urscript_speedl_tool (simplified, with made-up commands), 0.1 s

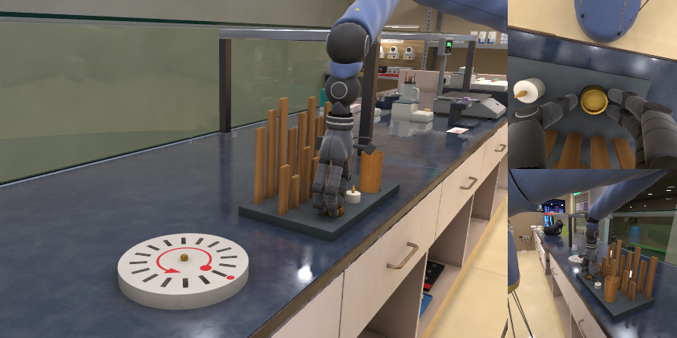R 191 376 1011, -2 100 -3, -49 -3 -87, 50, tips 0 -37 176, 15 36 178, -15 36 178. Base. Camera 423, 0 28 96, 100 -2 0

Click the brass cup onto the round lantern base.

speedl(in_tool([0.000, 0.000, 0.000, 0.00, 0.00, 0.00]), a=5)
rq_move(171)
set_thumb([0.000, 0.000, 0.000])
set_index([0.000, 0.000, 0.000])
set_middle([0.000, 0.000, 0.000])
set_base([0.000, 0.000, 0.00])
